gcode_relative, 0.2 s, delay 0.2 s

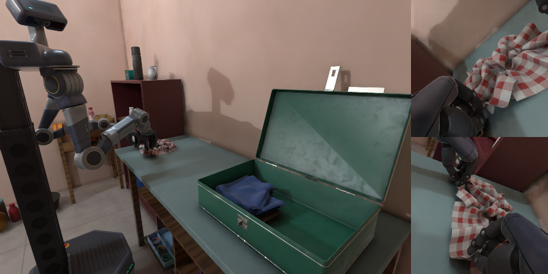R 421 -63 58, 1 2 -100, 56 83 2, 0, tips 16 46 122, 26 52 125, 4 53 124, -13 48 122, -28 50 109. L 423 143 21, 30 -4 -95, -94 13 -31, 0, tips 15 -51 120, 23 -54 124, 3 -53 124, -13 -50 121, -28 -52 109. Base. Camera 42 -1211 450, 54 79 -28, 82 -57 -3

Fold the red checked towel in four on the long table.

T2 G91 G1 X0.2 Y0.9 Z8.1 A0.0 B0.0 C0.0 S0.3
